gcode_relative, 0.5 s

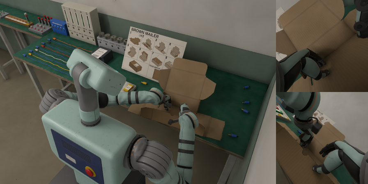R 497 -157 81, 29 25 -93, 88 31 36, 39, tips 13 14 105, 18 65 105, 4 65 105. L 557 -52 15, 3 -19 -98, -99 -12 -1, 17, tips 13 -25 103, 18 -52 104, 4 -57 103. Base. Camera -281 -434 1037, 59 42 -70, 53 -84 -5

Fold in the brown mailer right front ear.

T1 G91 G1 X-29.1 Y-18.0 Z9.5 A3.1 B5.1 C1.6 S38.9
T1 M100 (thumb) 0.2 1.5 -0.2
T2 G91 G1 X-0.3 Y-0.3 Z0.2 A0.0 B0.0 C0.0 S1.9
